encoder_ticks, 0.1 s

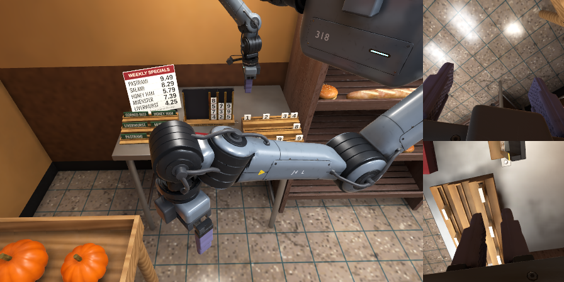R joints -44 97 -84 123 41 -21 -67, -108 -463 226, -1 0 -100, -63 -78 0, 22. L joints 38 -16 -20 75 0 -115 25, 568 -3 392, 0 0 -100, 0 -100 0, 94. Torso joints 669. Base. Camera 696 232 857, -47 -57 -68, -76 65 -2
1551,3155,1092,3451,2509,1811,1287,22,2477,1865,1823,2898,2050,738,2333,94,669,0,0,2048

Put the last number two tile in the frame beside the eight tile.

1542,3052,1080,3427,2554,1768,1207,22,2477,1866,1823,2898,2050,738,2333,94,669,0,0,2048
